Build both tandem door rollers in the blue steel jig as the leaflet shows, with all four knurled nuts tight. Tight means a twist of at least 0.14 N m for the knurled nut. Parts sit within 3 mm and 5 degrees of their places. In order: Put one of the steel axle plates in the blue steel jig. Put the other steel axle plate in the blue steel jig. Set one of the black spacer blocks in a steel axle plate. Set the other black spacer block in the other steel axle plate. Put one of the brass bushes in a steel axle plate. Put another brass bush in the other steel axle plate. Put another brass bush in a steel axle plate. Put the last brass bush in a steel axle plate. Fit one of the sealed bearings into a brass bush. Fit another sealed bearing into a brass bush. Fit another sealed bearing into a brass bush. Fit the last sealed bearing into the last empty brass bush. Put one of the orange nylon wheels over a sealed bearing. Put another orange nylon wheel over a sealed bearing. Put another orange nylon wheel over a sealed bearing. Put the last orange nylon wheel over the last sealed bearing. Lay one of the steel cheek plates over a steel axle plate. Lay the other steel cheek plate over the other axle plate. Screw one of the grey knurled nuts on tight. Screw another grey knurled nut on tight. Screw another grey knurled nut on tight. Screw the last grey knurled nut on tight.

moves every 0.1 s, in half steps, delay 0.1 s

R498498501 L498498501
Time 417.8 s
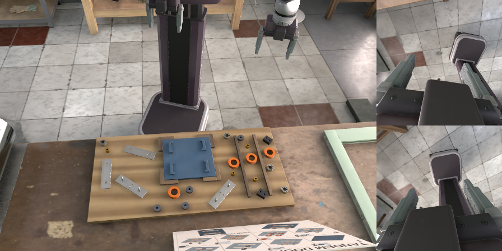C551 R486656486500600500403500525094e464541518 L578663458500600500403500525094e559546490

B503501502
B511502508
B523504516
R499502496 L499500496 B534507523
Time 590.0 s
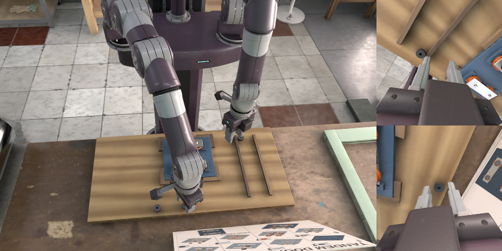C551 R505713343500600500556500417035e482617396 L546707402499600500422499437036e547583421

L529524525500398500500
Re500502500 L527524525500404500500e523522499
L522520521500416498500
L513510513500450498500
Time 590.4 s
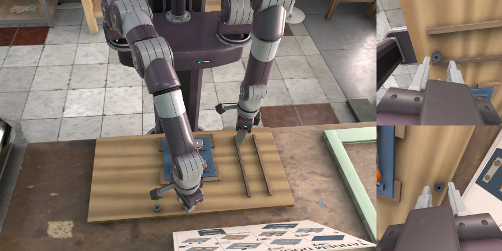C551 R505713343500600500556500417035e482617396 L553713407499600500488500401036e552587420

L503502505
L499500504500498500500
L498500501
hold
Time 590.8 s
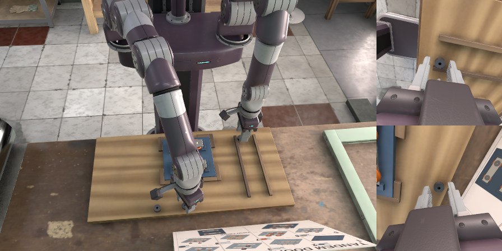C551 R505713343500600500556500417035e482617396 L555714408500600501510501401036e554588418

hold
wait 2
R498498501 L498498501
hold
R497498503 L497498503
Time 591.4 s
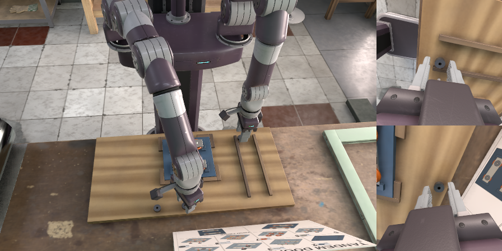C551 R505713343500600500556500417035e482617396 L555715408500600500510500401036e554588419

hold
R498498501
hold
R498506501
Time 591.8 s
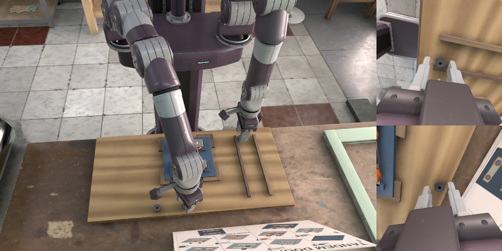C551 R505713343500600500556500417035e482617396 L555714409500600500510500401036e554588419

R500518502
R500522502
hold
R499502504
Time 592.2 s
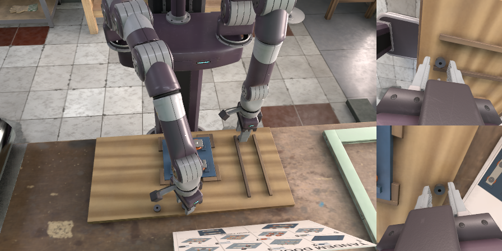C551 R505716343500600500556500417035e482620396 L555714409500600500510500401036e554588419

hold
hold
hold
R498498500500500500465
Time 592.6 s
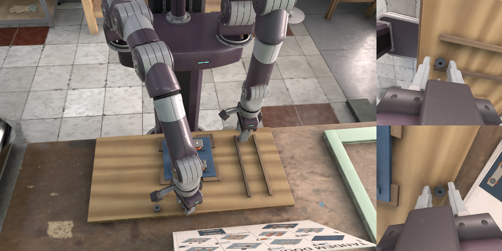C551 R505717343500600500556500417035e482620396 L555714409500600500510500401036e554588419

hold
hold
hold
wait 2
R499472504
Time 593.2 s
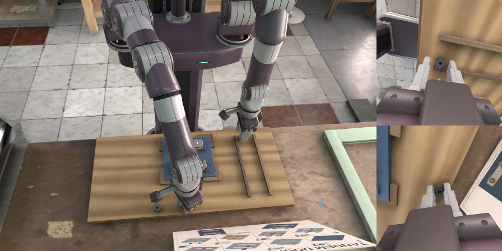C551 R505717343500600500556500417021e482620395 L555714409500600500510500401036e554588419

R498446508500494500500
R494434536500468500500
R489438565500440500500
R485458591502416500500
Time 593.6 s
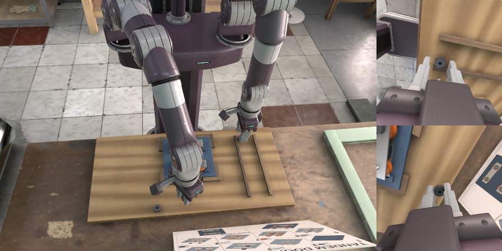C551 R504706348500600499568499427021e482610398 L555715409500600501510501401036e554588419

R482484605502402500500
R482496605502400500500
R485500593502410500500
R489514565502444500500
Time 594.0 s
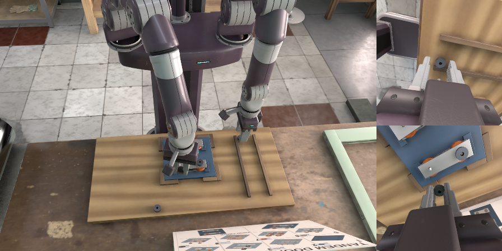C551 R501703369500600499599500488021e481593408 L555714409499600500510501401036e554588419

R494524536502476500500
R497520514
R497508505
hold
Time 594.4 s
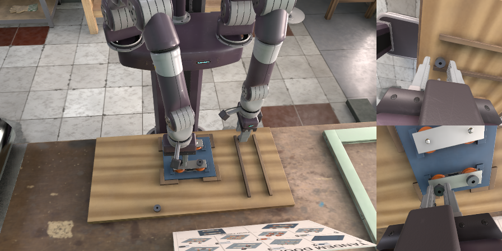C551 R500707375500600500600500507021e482592410 L555715409499600500510500401036e554588419

hold
hold
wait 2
R500500502
R499502504
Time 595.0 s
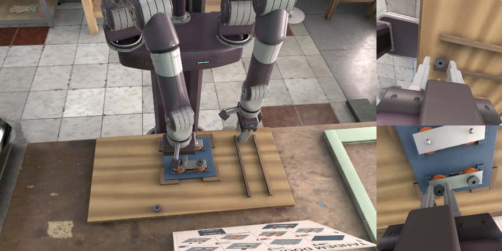C551 R500707376500600500600500506021e482592410 L555714409500600500510500401036e554588419

R499504504
R500504502
R500504500
R498504501
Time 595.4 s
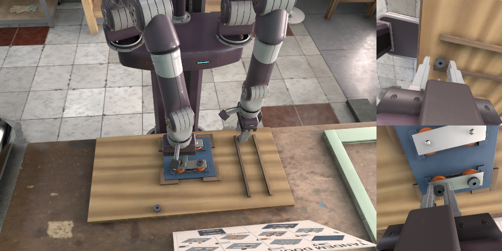C551 R500708376500600500600500506021e482593410 L555714409500600500510500401036e554588419

hold
R500498502
hold
hold
hold
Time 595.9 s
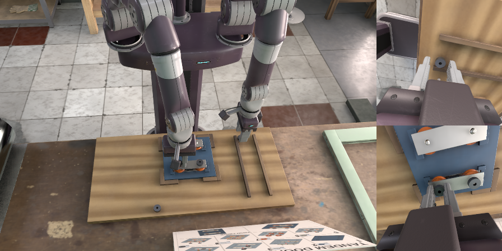C551 R500709376500600500600500506021e482594409 L554714409500600500510500401036e554588419

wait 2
R498498501500548500500
R498498501500596500500
R498498501500612500500
R498498501500612500500
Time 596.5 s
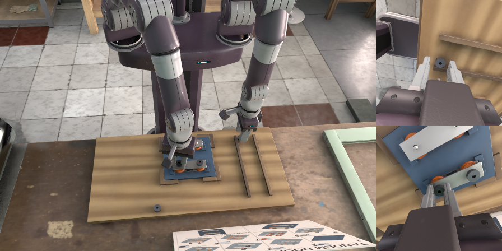C551 R500709376500600500596500472021e482594409 L555714409499600500510500401036e554588419

R500498502500612500500
R500498502500612502500
R500498502500612500500
R499498504500614500500
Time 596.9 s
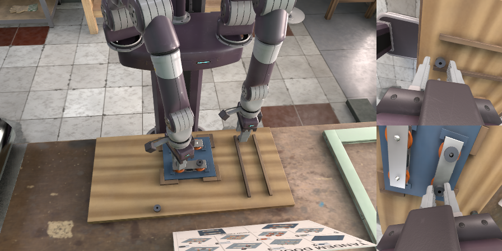C551 R500709376500600500542500409021e482594409 L554714409500600500510500401036e554588419

R499498504500614500500
R499498504500614500500
R499498504502614500500
R499498504502614500500
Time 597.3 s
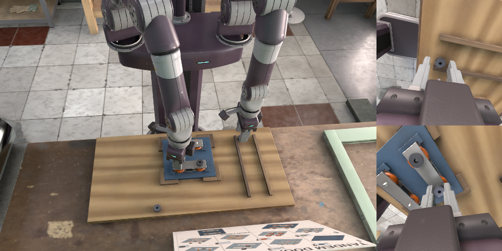C551 R500709376500600499459500409021e482593410 L555715409500600500510500401036e554588419

R499498504500614500500
R499498504500612500500
R500498502500612500500
R500500502500614500500
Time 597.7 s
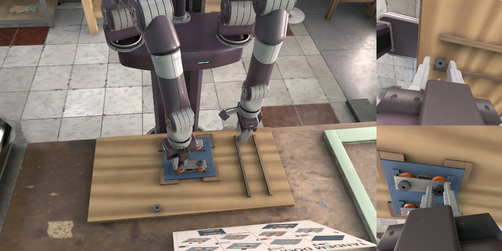C551 R500709376500600500404500471021e482593410 L555714409500600500510500401036e554588419

R500500502500614500500
R500498502500614500500
R500498502500614500500
R500500502500614500500
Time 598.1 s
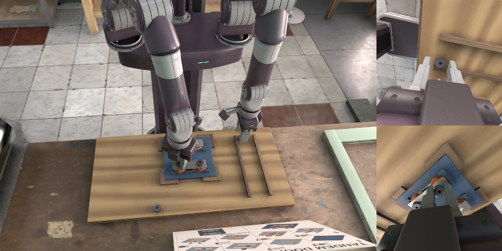C551 R500709376500600500415500553021e482594409 L554714409500600500510500401036e554588419

R500500502500612500500
R500500502500612500500
R500500502500614500500
R500500502500614500500
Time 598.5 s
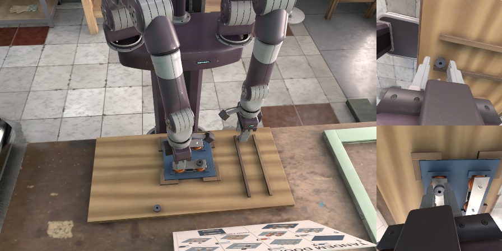C551 R500709376500600500485500599021e482594409 L554714409500600500510500401036e554588419

R500500502500614500500
R500500502500598500510
R500500502500518500507
R500498502500432500500
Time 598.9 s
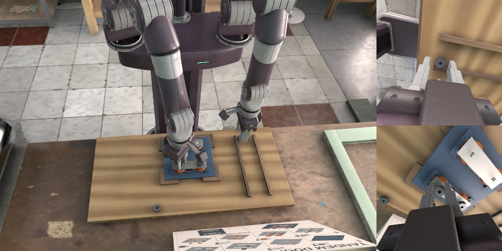C551 R500709376500600500561500579031e482594409 L554714409500600500510500401036e554588419

R500498502500392500500
R500498502500384500500
R500498502500384500500
R498498501500384500500
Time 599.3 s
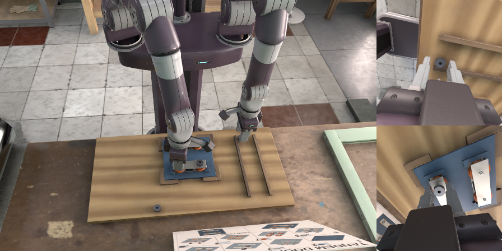C551 R500709376500600500500500600028e482594409 L555714409500600500510500401036e554588419

R498498501500384500500
R498498501500384500500
R500498502500384500500
R500498502500384498500
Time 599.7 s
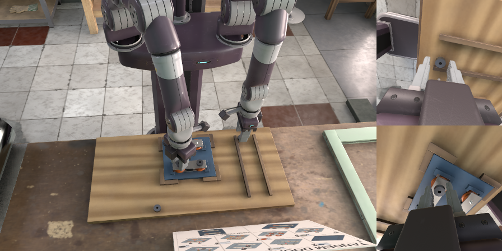C551 R500709376500600500423500564028e482594409 L555714409500600500510500401036e554588419

R498498501500384498500
R498498501500384500500
R498498501500384500500
R500498502500384500500
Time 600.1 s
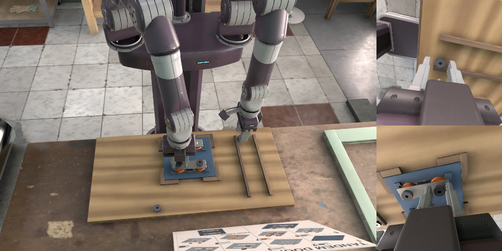C551 R500709376500600500402500482028e482594409 L555714409500600500510500401036e554588419

R500500502500384500500
R500500502500384500500
R498498501500384500500
R498498501498384500500
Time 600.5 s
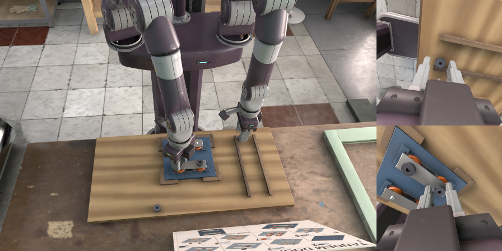C551 R500709376500600500451500413028e482594409 L555714409500600500510500401036e554588419

R500498502498384500500
R500498502500384500500
R500498502500384500500
R498498500500384500500
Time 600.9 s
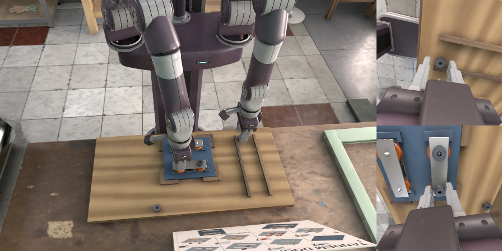C551 R500709376500600500536500407028e482594409 L555714409500600500510500401036e554588419

R498498501500384500500
R500498502500384500500
R500498502500384498500
R500498502500400498486
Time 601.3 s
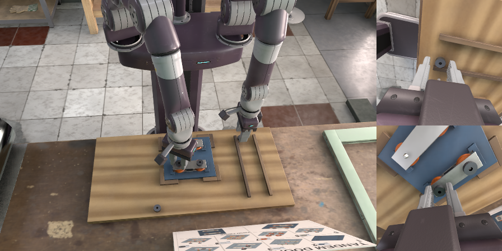C551 R500709376499600500595501468028e482594409 L555714409500600500510500401036e554588419

R500500502498482500500
R500500502498568500500
R500500502500608500500
R498500501500618500492
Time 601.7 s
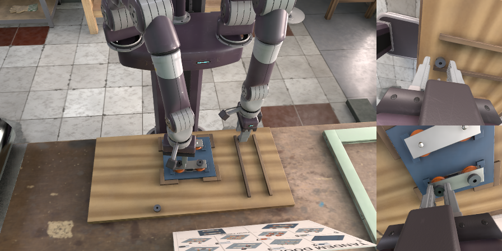C551 R500709376500600500599500484021e482594409 L554714409500600500510500401036e554588419

R498500501500618500500
R498500501500616500500
R500500502500616500500
R500500502500616500500
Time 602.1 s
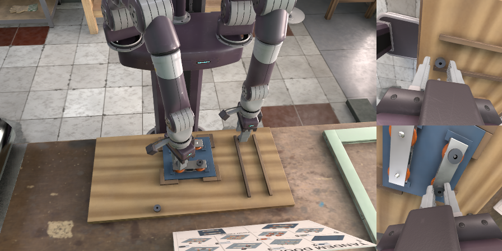C551 R500709376500600500550500414021e482594409 L555715409499600500510500401036e554588419

R500500502500616500500
R500500502500616500500
R500500502500616500500
R499500504500616500500
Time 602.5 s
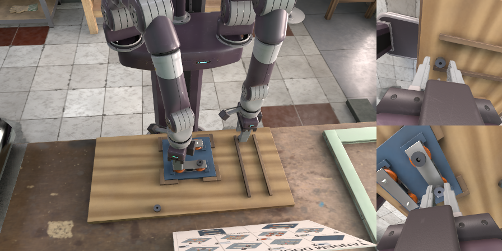C551 R500709376500600500466500406021e482594409 L554714409500600500510500401036e554588419

R499500504500616500500
R498500501500616500500
R500500502500616500500
R500500502500616500500
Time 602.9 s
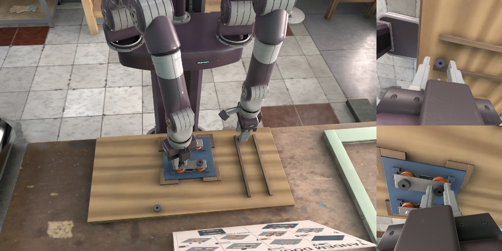C551 R500709376500600500406500466021e482594409 L554715409500600500510500401036e554588419

R500500502500616500500
R500500502500616500500
R500500502500616500500
R500500502500616500500
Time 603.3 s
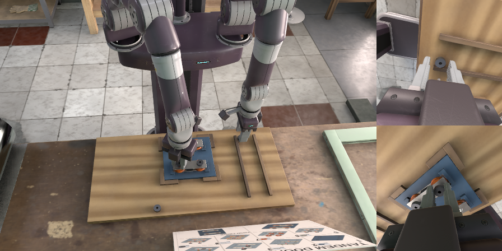C551 R500709376500600500414500550021e482594409 L554714409500600500510500401036e554588419

R500500502500616500500
R500500502500616500500
R500500502500616500500
R500500502500616500500
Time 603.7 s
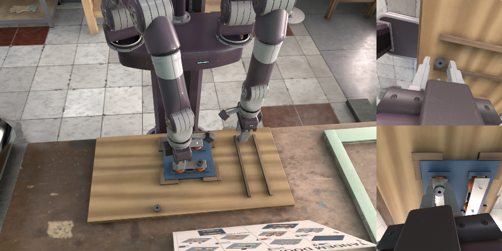C551 R500709376500600500483500599021e482594409 L554714409500600500510500401036e554588419

R500500502500616500500
R500500502500608500500
R500500502500568500500
hold
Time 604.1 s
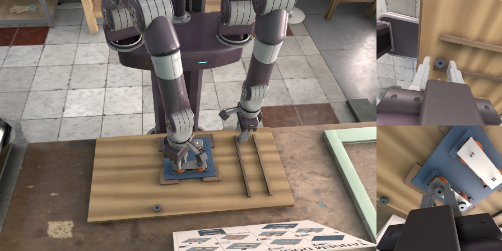C551 R500709376500600500563500577021e482594409 L554714409500600500510500401036e554588419

hold
R500500502500500500500
hold
hold
R500500502500450500510
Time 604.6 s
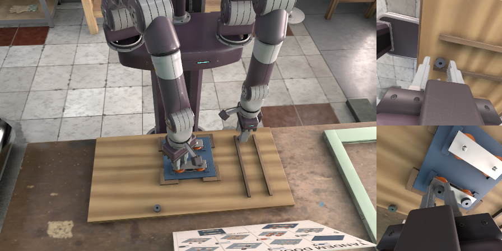C551 R500709376500600500572500570021e482594409 L554714409500600500510500401036e554588419

R500500502500402500507
R500498502500384500500
R498498501500384500500
R498498501500384498500
